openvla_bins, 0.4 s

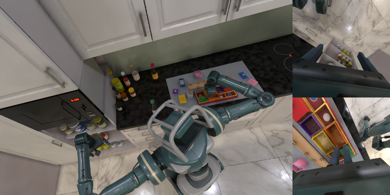R 474 -23 1142, 21 53 82, -18 85 -50, 14. L -294 332 974, 21 53 82, -81 57 -16, 110. Base. Camera 1118, -21 -53 -82

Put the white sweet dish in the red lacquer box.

89 118 142 149 183 211 32 128 128 128 128 128 128 255 128 128 128
